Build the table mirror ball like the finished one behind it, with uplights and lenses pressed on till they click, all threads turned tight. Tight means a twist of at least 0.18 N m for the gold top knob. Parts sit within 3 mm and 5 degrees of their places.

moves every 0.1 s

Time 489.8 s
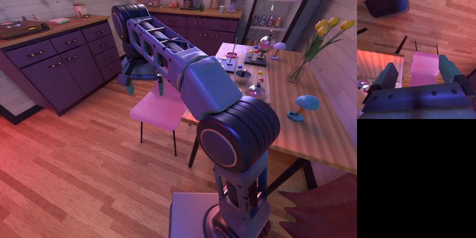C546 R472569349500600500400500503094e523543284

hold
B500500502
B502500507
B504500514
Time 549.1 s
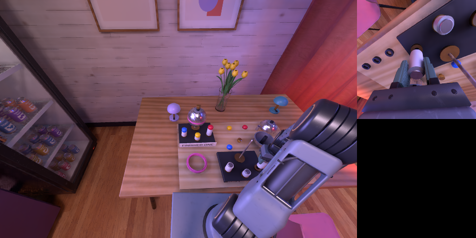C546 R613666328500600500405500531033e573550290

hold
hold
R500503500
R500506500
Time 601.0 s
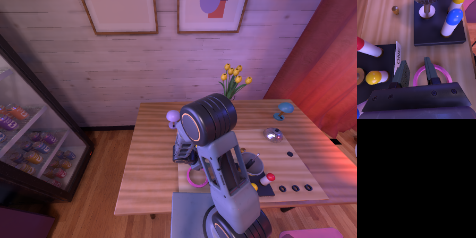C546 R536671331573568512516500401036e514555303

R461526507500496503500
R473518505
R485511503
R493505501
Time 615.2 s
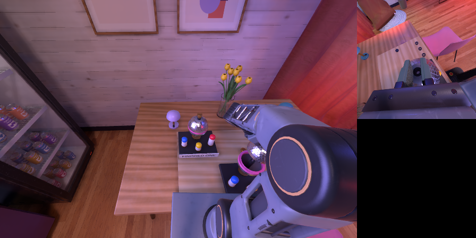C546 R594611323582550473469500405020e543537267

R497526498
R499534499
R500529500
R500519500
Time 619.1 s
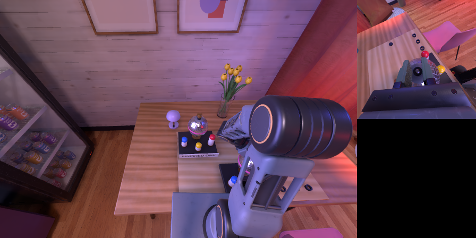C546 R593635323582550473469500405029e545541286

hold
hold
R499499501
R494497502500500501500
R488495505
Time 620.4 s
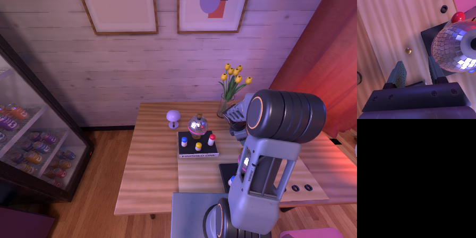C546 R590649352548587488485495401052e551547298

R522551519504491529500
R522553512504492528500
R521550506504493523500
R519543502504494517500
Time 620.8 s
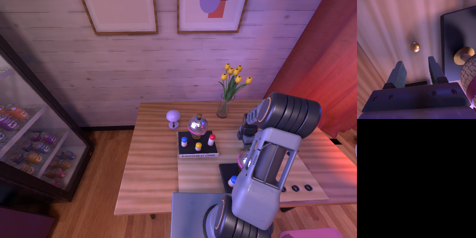C546 R599672358511599497499497400052e566559309

R513531500502497511500
R508519499501499506500
R503508499501499503500
hold
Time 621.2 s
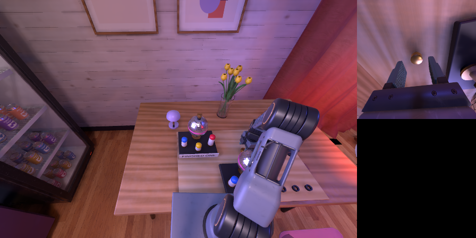C546 R603681358500600500503500400052e574566312

hold
R500502500
R500508500
R501514500499500499500
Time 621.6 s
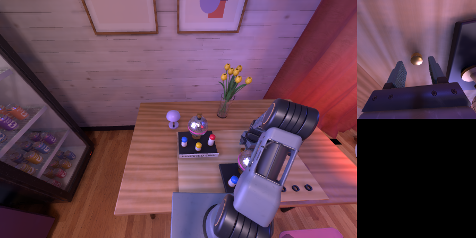C546 R603683358500600500503500400052e574567313

R501517500
R500517500
R500510499
hold
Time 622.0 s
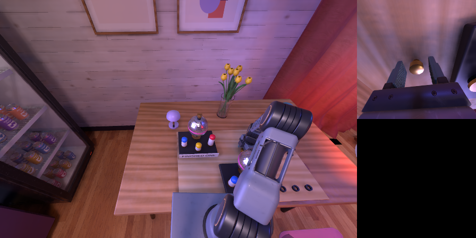C546 R603689358500600499503499400052e576571315

hold
R500500500500500500460
R500500500500500500460
R500500500500500500460
hold
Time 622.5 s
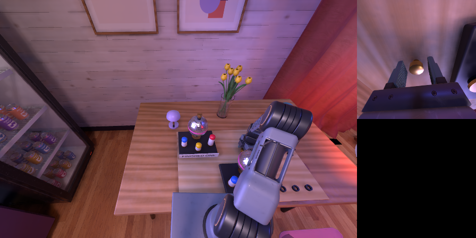C546 R603689358500600499503499400044e576571315

R500500500500500500460
R500500500500500500460
hold
hold
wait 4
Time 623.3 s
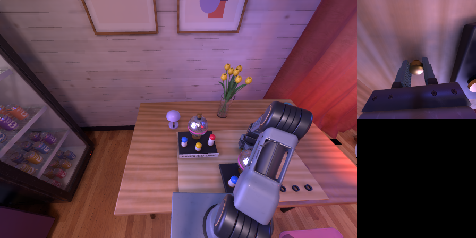C546 R603689358500600499503499400029e576571315

R500493500
R499484500500499500500
R495471501500496500500
R491460500500494500500
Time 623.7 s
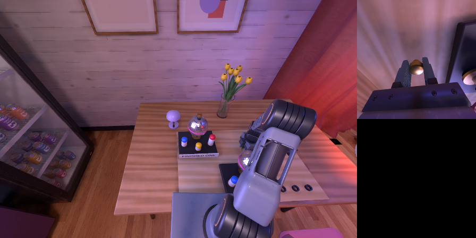C546 R602682358501600499506499400029e573566312

R487451497500492500500
R484447492500489501500
R484446487500487501500
R486447482500487500500
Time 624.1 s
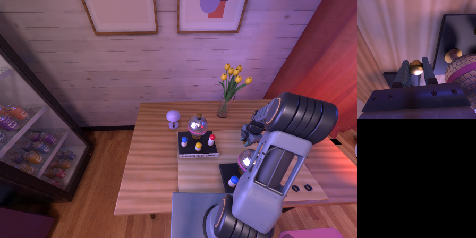C546 R596659355500600500521500402029e564552300

R488449477499487500500
R489451471499486500500
R490456465499486501500
R491462459499488501500
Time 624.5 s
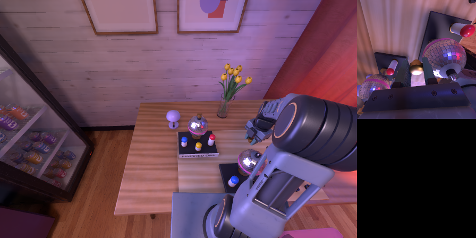C546 R591637343501600500541500409029e554541281

R493472457499490500500
R494483459500492500500
R496492469
R498497480499498500500
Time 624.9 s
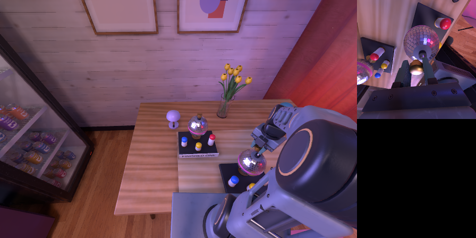C546 R588628326501600501551500414029e545537265

R500499491
hold
R500500500
hold
R501500500
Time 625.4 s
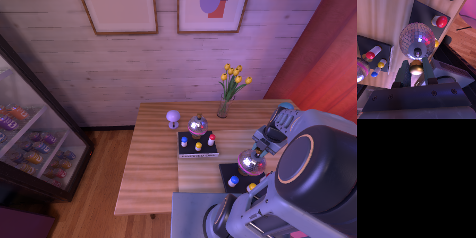C546 R588628324501600500552499415029e544537263

R505501500
R508503501
R506506501
R504507501
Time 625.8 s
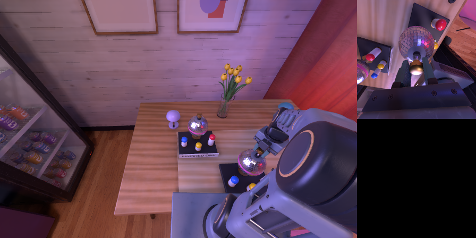C546 R590630324501600500552499415029e545537265

R502506500
R501505500
R500505500
R500504500
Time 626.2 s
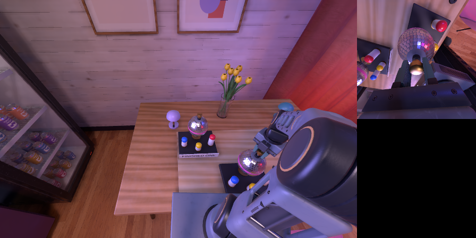C546 R591632324501600500552499415029e546537266

R500504500
hold
hold
hold
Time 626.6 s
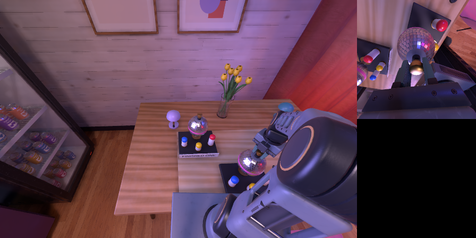C546 R591633324501600500552499415029e546537267

R501501501500522500500
R501501501501545500500
R501501501501553500500
R501501501501553499500
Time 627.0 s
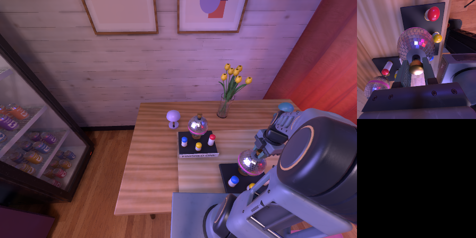C546 R591633324500600500501500400029e547537267

R501501501501553499500
R501501501501554499500
R501501501501554499500
R501501500501553499500
